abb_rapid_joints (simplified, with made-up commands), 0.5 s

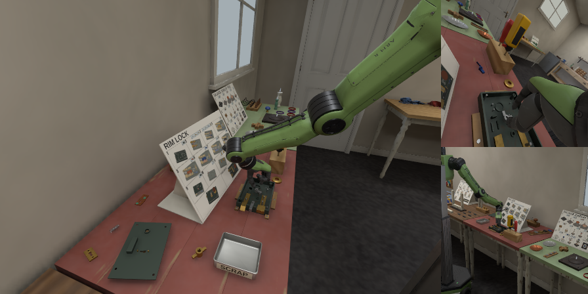R joints 17 26 40 -94 142, 289 -487 53, -9 -5 -100, -93 -37 10, 10, tips 15 30 124, 15 65 126, 7 43 74, -10 40 66. Torso joints 896. Base. Camera 511 164 550, -9 -89 -45, -100 9 3
MoveAbsJ [16.5,26.3,39.6,-93.6,142.4], v10, fine, tool0;
g_MoveTo 9.8;
Set_thumb [15.3,29.6,124.0];
Set_index [15.2,65.4,125.8];
Set_middle [6.5,43.3,73.5];
Set_ring [-9.9,40.2,65.9];
Set_torso [895.7];
Set_base [0.0,0.0,0.0];

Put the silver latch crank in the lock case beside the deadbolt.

MoveAbsJ [15.9,26.6,41.1,-94.7,142.4], v20, fine, tool0;
g_MoveTo 9.6;
Set_thumb [15.5,29.6,124.1];
Set_index [15.1,65.2,125.8];
Set_middle [6.6,43.5,73.7];
Set_ring [-10.5,40.7,65.4];
